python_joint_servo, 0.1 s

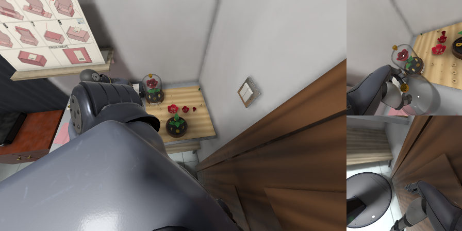R joints -46 6 -9 126 0 -68 3, 153 -164 807, -43 0 -90, 89 15 -43, 96, tips 15 -12 123, 21 106 124, 4 106 125, -13 107 122, -28 104 102. L joints -38 16 74 116 65 -80 -34, 167 578 996, 0 0 -100, -97 -24 0, 34, tips 15 -22 124, 24 -71 125, 6 -72 125, -10 -41 63, -21 -39 57. Torso joints 843. Base. Head 51 60. Camera 92 52 1537, 31 38 -87, 77 -63 0
right.servo_j([-0.796, 0.097, -0.165, 2.199, 0.006, -1.191, 0.053])
right.gripper.move(0.096)
right.move_thumb(0.015, -0.012, 0.123)
right.move_index(0.021, 0.106, 0.124)
right.move_middle(0.004, 0.106, 0.125)
right.move_ring(-0.013, 0.107, 0.122)
right.move_little(-0.028, 0.104, 0.102)
left.servo_j([-0.661, 0.276, 1.285, 2.018, 1.141, -1.400, -0.597])
left.gripper.move(0.034)
left.move_thumb(0.015, -0.022, 0.124)
left.move_index(0.024, -0.071, 0.125)
left.move_middle(0.006, -0.072, 0.125)
left.move_ring(-0.010, -0.041, 0.063)
left.move_little(-0.021, -0.039, 0.057)
torso.move(0.843)
base.move(0.000, 0.000, 0.000)
head.move(0.885, 1.051)

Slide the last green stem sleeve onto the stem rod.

left.gripper.move(0.035)
left.move_ring(-0.010, -0.040, 0.065)
left.move_little(-0.021, -0.039, 0.059)
head.move(0.883, 1.050)
